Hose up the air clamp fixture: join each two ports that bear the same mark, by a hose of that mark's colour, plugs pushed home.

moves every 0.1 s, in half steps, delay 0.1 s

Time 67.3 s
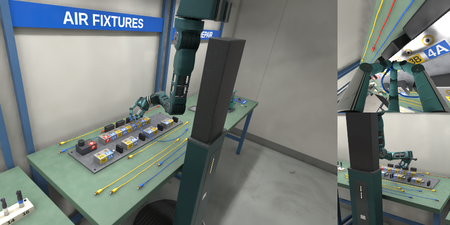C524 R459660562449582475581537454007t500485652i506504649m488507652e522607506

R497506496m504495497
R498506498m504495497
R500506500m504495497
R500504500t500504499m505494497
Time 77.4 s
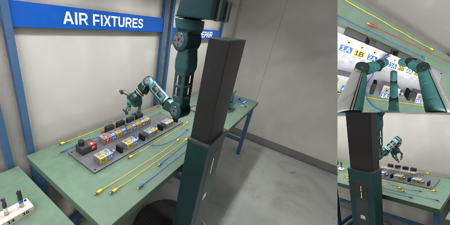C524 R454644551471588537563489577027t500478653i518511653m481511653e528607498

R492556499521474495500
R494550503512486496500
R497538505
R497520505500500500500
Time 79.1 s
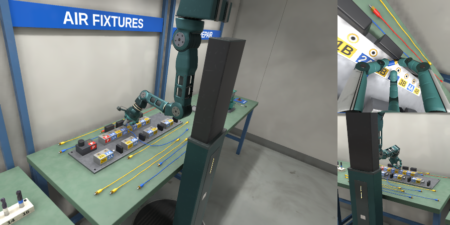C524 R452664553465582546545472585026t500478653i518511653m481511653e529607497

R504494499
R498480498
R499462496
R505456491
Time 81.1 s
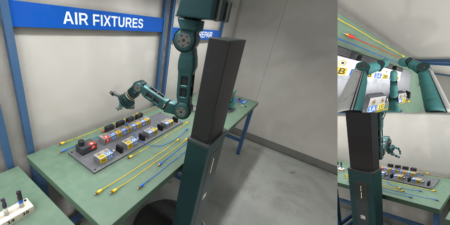C524 R445634552476562575569457558026t500479653i518511653m481511653e532607499

R498494500
R500500500500500500500
hold
hold
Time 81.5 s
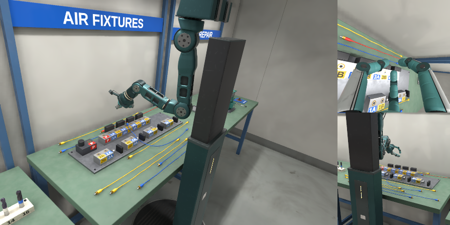C524 R445632552477560576571456556026t500479653i518511653m481511653e531607500

B499500500
B491500497
B477500493
B466500489
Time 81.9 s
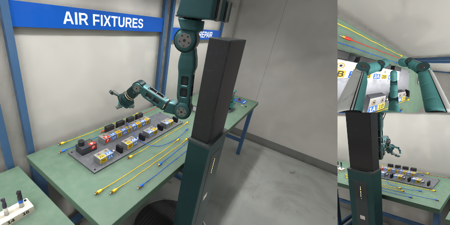C524 R446632552477560576571456556026t500479653i518511653m481511653e532607499

B467500489
B480500492
hold
hold
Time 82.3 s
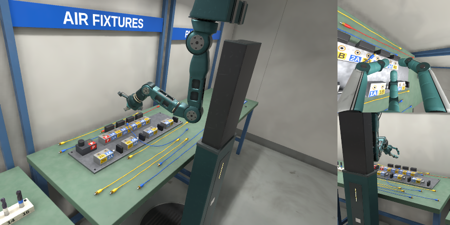C524 R460631546479560577572457554026t500479653i518511653m481511653e542607492

hold
hold
hold
hold
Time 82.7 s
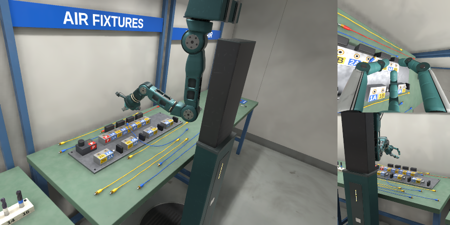C524 R456633549479561577572456554026t500479653i518511653m481511653e542607493

hold
hold
hold
hold
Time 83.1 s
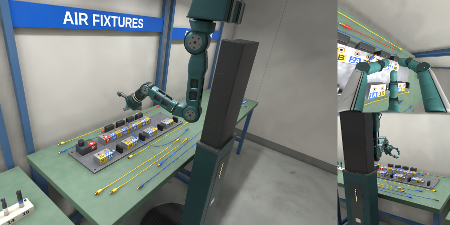C524 R457632548479560577572456554026t500479653i518511653m481511653e542607492

R499510492502500502500
R498528484503500504500
R491564483505500507500
R486596486505500507500
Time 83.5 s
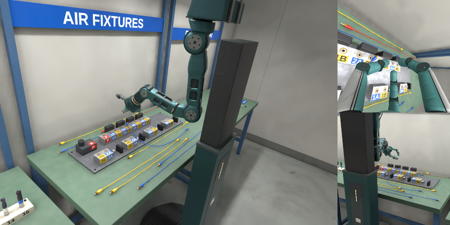C524 R456636546478559578573457553026t500479653i518511653m481511653e543607492

R489604496503500506500
R490590503503500504500
R495564509
R497540507
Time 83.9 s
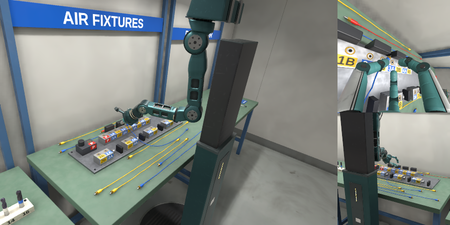C524 R454656546477556580575458551026t500479653i518511653m481511653e544607493

R501522504
R500510502
hold
hold
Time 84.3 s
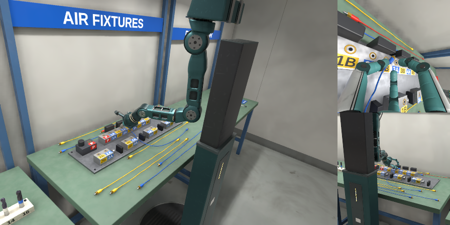C524 R454660546476556580575458552026t500479653i518511653m481511653e543607493

hold
R496508515
R492516529498498502500
R491522534
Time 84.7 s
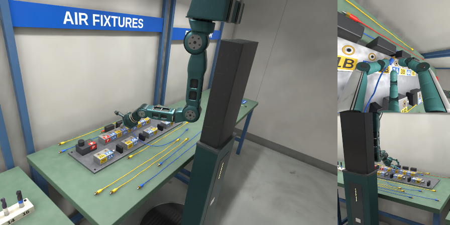C524 R453661548476556579575458552026t500479653i518511653m481511653e542607493

R494522527500500500500
R494516517
R497508507t500503500i497498500m503498500
R500506500t500505500i495497500m504498500
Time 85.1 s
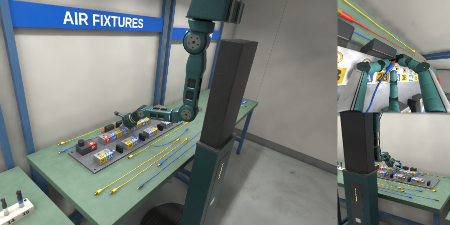C524 R451664553475556579575459552025t500480652i518511653m482510652e538607494

Rm504498500
R502506500t500504500i495497499m504498500
Rt500501499m502499499
R502504498t500504498i493496496m506497497
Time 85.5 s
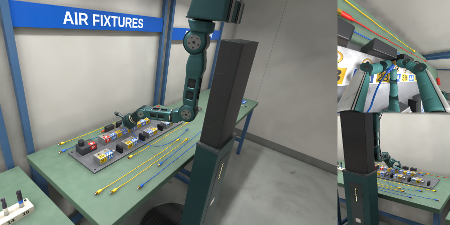C524 R451665553475556579575459552014t500485652i513508653m486508652e538607494

Rt500508496i490494494m510494494
Rt500509496i490494494m510494494
Rm510494495
R500500500t500505498i500500501m506496497
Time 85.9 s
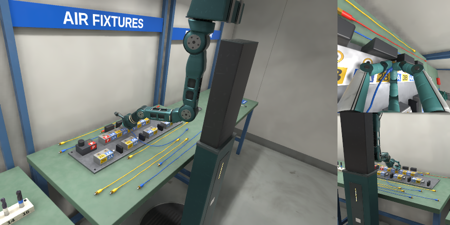C524 R451665553475556579575459552005t500487651i504502647m488507651e538607494

R500494500t500506498i500500501m507496497
R500484500t500507497i499499500m509495496
R500472500t500504498i502501501m505497498
R500464500t500502499i504502502m503498499
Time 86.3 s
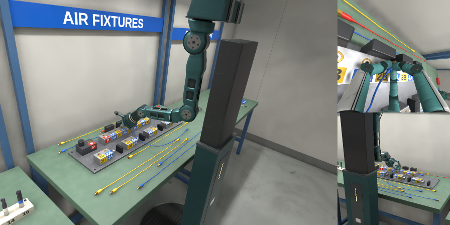C524 R451663553475556579575459552005t500487652i504502648m487507652e538607493

R500462500
R500470500m504498498
R500480500
R500490500
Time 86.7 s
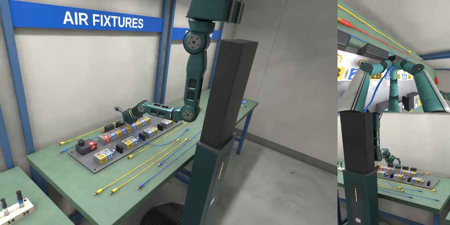C524 R452656553475556579575459552008t500486652i507504650m487507652e540607493

hold
hold
R500488502493506505500
R501478504483514511500
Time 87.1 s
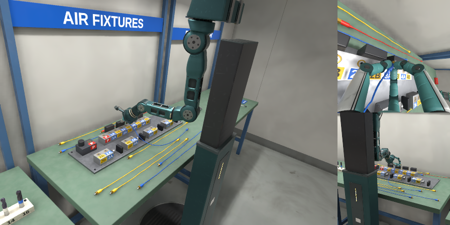C524 R452655553476556579575459552008t500486652i508504650m487507652e540607493

R503476510472526518500
R506482511461536526500
R508484513452544531500
R508486515448548534500
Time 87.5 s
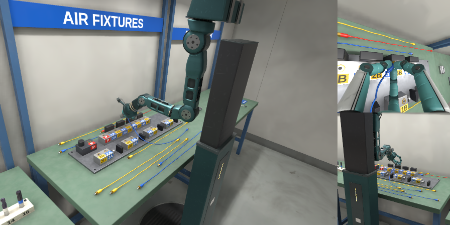C524 R453651554481570569589482542009t500486652i508504650m487507652e539607493

R508488515447550536500
R510490515447550536500
R512490514447550536500
R512492514448550534500
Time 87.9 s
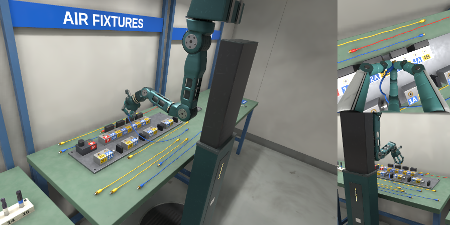C524 R455649557481588543598517507009t500486652i508504650m487507652e536607494

R512494514448550534500
R512496514446548534500
R512498514446548534500
R512502514446548534500
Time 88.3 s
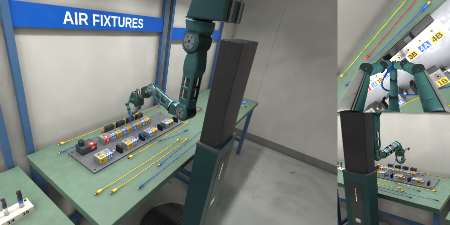C524 R457648559469594515587534464009t500486652i508504650m487507652e534607495

R514510512448548532500
R512520510454544529500
R507534507465532521500
R505544503478522513500
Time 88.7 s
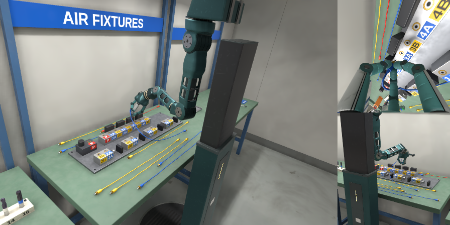C524 R459651561451587495561531427009t500486652i508504650m487507652e534607495

R502542502489512506500
R502536500
R500520500
R500510500
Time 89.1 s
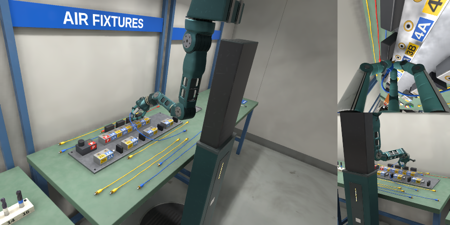C524 R459659561447584492554527420009t500486652i508504650m487507652e534607496

hold
hold
hold
R502506500498500500500
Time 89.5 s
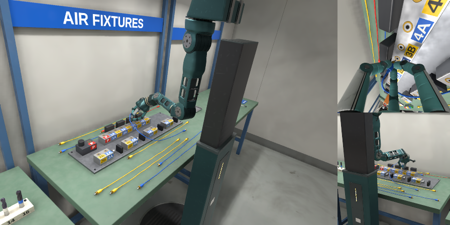C524 R459660561447584493554527420009t500486652i508504650m487507652e534607496

R504514499
R502514500498500500500
R500510498
hold
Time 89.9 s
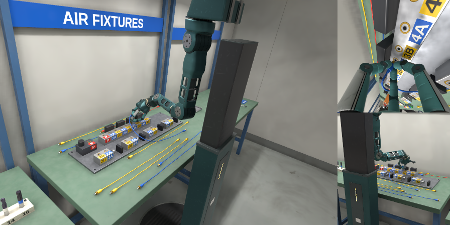C524 R459662561447584491554526420009t500486652i508504650m487507652e534607496

hold
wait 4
R498500500
R496502499
hold
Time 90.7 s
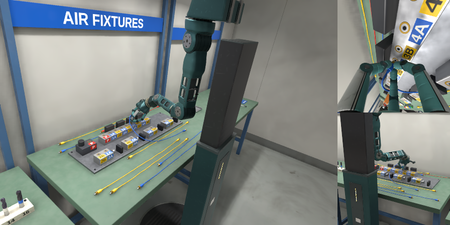C524 R459662561447584491554526420008t500486652i508504650m487507652e534607496

R498504498t500504499i499500500m503497499
Rm503497499
Rm503497499
Rt500504498i498499499m505496497
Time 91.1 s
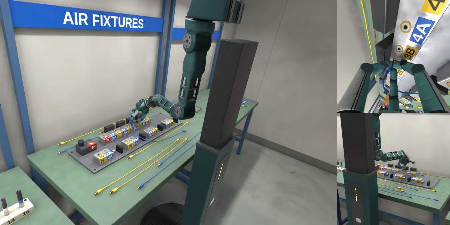C524 R459663560446584492554526420007t500487652i507504650m488507652e533607496

R500504500t500505497i497498498m506495496
Rt500506497m507494496
Rt500504498i499499499m506496497
Rt500505497i499499499m507495496
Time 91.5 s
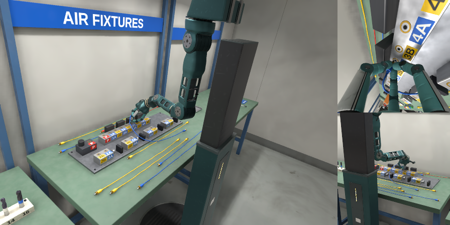C524 R459663560446584492554526420004t500487651i505503649m488507651e534607496

Rt500506497i498499499m508494496
Rt500507497i497498498m509494495
Rt500508497i496498498m509493495
R500498500
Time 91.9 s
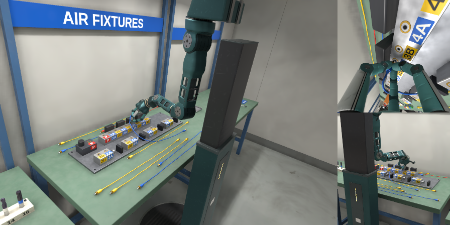C524 R459663560446584492554526420003t500487651i504502648m489506651e534607496

R500494500i497498499
R500492500496498488500t500496502i508504505m497502503
R500494502493498479500
R501496506495498482500
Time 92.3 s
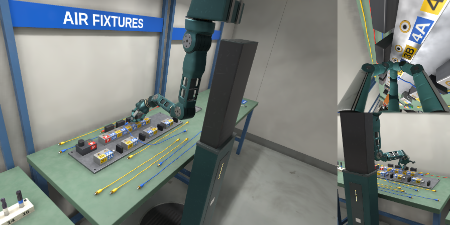C524 R459662560449586490555524420000t500490651i505503649m491505650e533607497

R505500503i503502501
R504502499
hold
hold
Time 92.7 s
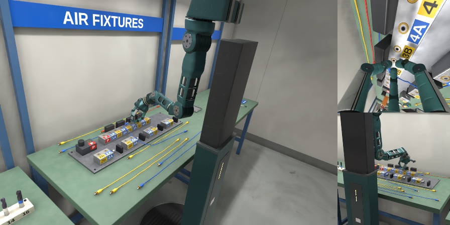C524 R460662561456589488558518420009t500487652i511507652m489506653e532607499

hold
R502482502t500495500i504503500m495503500
R505478503t500492500i507504500m493504500
R502486502
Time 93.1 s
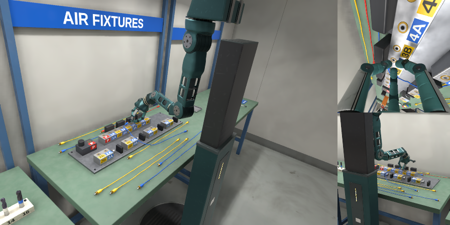C524 R460661561456589488558518420011t500486652i512507652m488507653e532607499

hold
R500498500m498501500
hold
R500496500500496500500
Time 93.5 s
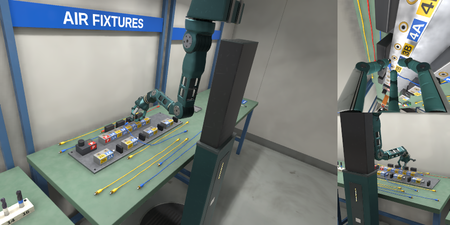C524 R460659561456589488558518420025t500479652i518510652m482510653e532607499

R500482502500480500500
R503464506500462502500
R503454508500454502500
R503454508500452500500
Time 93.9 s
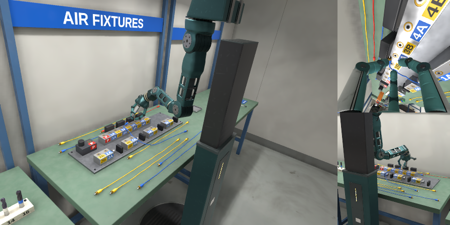C524 R460655561458589483568518429026t500479652i518511652m482510653e530607502

R503454506500452498500
R503456506500454500500
R503472504500470500500
hold
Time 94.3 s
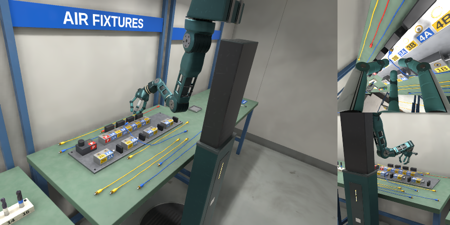C524 R461646562466589470588519456026t500479652i518511652m482511653e526605513

R500498498
hold
hold
hold
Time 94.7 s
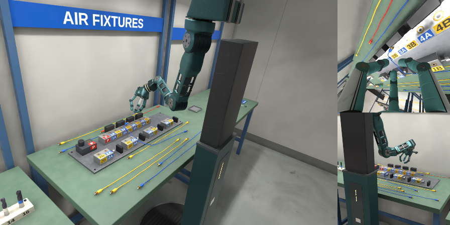C524 R461644562468589468590519460026t500479652i518511652m482511653e525605515

B496500500
B483500500
B468500500
B459500499
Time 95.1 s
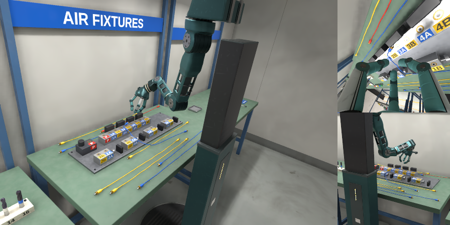C524 R462645561468589468590518460026t500479652i518511652m482511653e527605513

B462500498
B474500498
hold
hold
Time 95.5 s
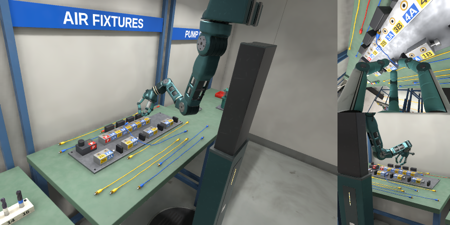C524 R477643550467589468590519460026t500479652i518511652m482511653e539605504

hold
hold
hold
hold
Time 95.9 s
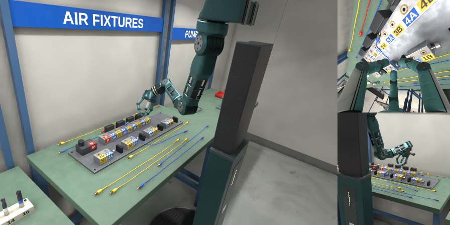C524 R474645553468589468590518460026t500479652i518511652m482511653e539605504

hold
hold
hold
hold
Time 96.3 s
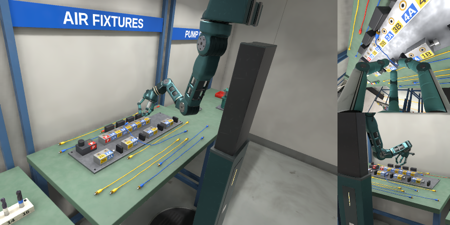C524 R476644551467589468590519460026t500479652i518511652m482511653e539605504

R499490496508494501500
R498480488516484500500
R491484481528470500500
R485496478540460500500
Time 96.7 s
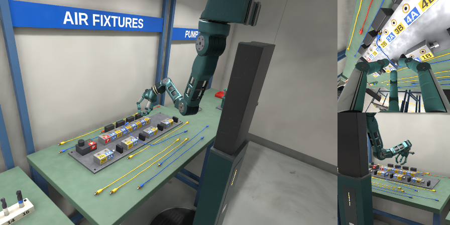C524 R475643551469591471592521466026t500479652i518511652m482511653e539605504

R480506475550452499500
R480508471554446498500
R481508468555444500500
R483510466555444500500
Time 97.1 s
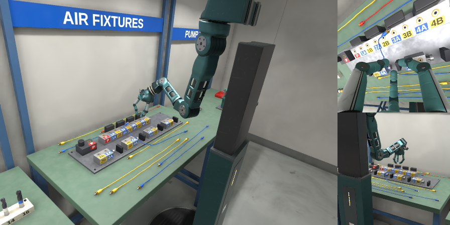C524 R472643547475597494597525506026t500479652i518511652m482511653e539606498

R485512468555444500500
R483514468555444500500
R481516470555444500500
R481516470555444500500
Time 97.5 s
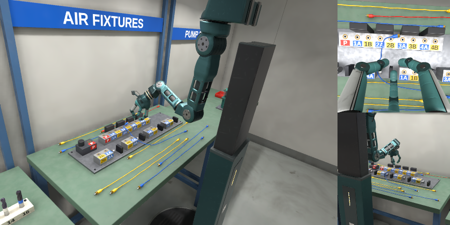C524 R468646541472593522585513551026t500479652i518511652m482511653e544607490

R483518470555444500500
R485520470555444500500
R484526474551446501500
R483534480546450499500
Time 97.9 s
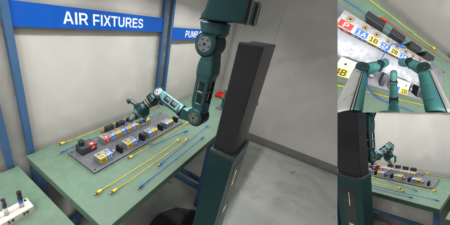C524 R464649535458580543557486581026t500479652i518511652m482511653e550607483

R482544490534462499500
R486550498522476499500
R488544504510488501500
R492532503
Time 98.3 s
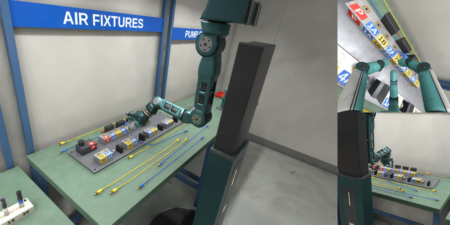C524 R461657532445568549534464587026t500479652i518511652m482511653e552607482

R496518503500500500500
R498508502
hold
hold
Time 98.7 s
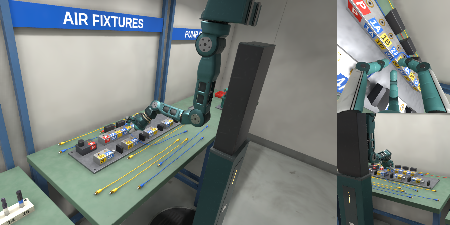C524 R459662533444567549532463587026t500479652i518511652m482511653e551607483

hold
R489510506t500501500i499500500m501500500
R477522511
R476528514
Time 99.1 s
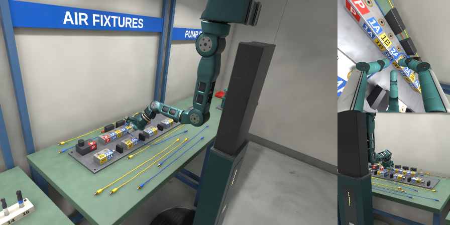C524 R458663534444567549532463587025t500479652i518511652m482510653e550607483

R482524513
R489516510
R495506507
hold
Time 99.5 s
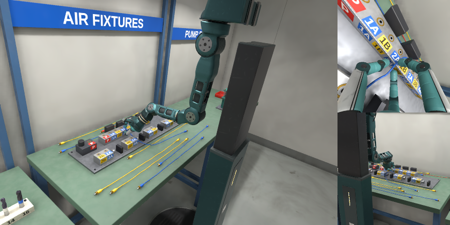C524 R454668536444567549532463587024t500480652i518510652m482510653e545607487

hold
Rt500502500i498499500m503498500
Rt500505500i496498500m505497500
hold
